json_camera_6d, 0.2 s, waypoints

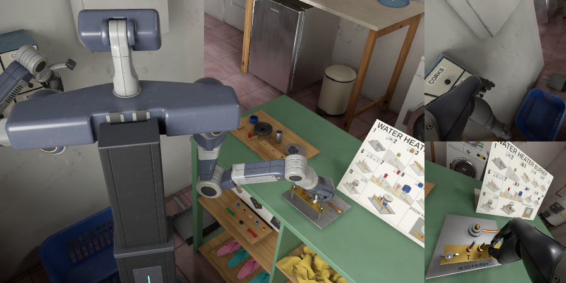R 365 195 1381, 0 67 74, 99 -12 10, 0, tips 16 36 124, 16 54 126, 7 45 64, -10 42 57, -22 42 52. L -535 -151 1369, -2 77 63, 18 63 -76, 96, tips 15 12 123, 21 -106 124, 4 -106 125, -13 -107 122, -28 -102 104. Base. Camera 1102, 2 -77 -64
{"right": {"position": [0.365, 0.195, 1.381], "rotation": [-0.155, -0.735, 0.661, 0.988, -0.118, 0.101], "gripper": 0.000, "thumb": [0.016, 0.036, 0.124], "index": [0.016, 0.054, 0.126], "middle": [0.007, 0.045, 0.064], "ring": [-0.010, 0.042, 0.057], "little": [-0.022, 0.042, 0.052]}, "left": {"position": [-0.535, -0.151, 1.369], "rotation": [0.984, -0.097, 0.147, 0.175, 0.626, -0.760], "gripper": 0.096, "thumb": [0.015, 0.012, 0.123], "index": [0.021, -0.106, 0.124], "middle": [0.004, -0.106, 0.125], "ring": [-0.013, -0.107, 0.122], "little": [-0.028, -0.102, 0.104]}, "base": [0.000, 0.000, 0.000]}

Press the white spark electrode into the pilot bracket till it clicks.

{"right": {"position": [0.365, 0.198, 1.383], "rotation": [-0.154, -0.735, 0.660, 0.988, -0.114, 0.103], "gripper": 0.001, "thumb": [0.016, 0.045, 0.122], "index": [0.017, 0.046, 0.123], "middle": [0.007, 0.045, 0.064], "ring": [-0.011, 0.043, 0.057], "little": [-0.021, 0.041, 0.052]}, "left": {"position": [-0.535, -0.151, 1.369], "rotation": [0.984, -0.097, 0.147, 0.175, 0.627, -0.759], "gripper": 0.096, "thumb": [0.015, 0.012, 0.123], "index": [0.021, -0.106, 0.124], "middle": [0.004, -0.106, 0.125], "ring": [-0.013, -0.107, 0.122], "little": [-0.028, -0.104, 0.102]}, "base": [0.000, 0.000, 0.000]}
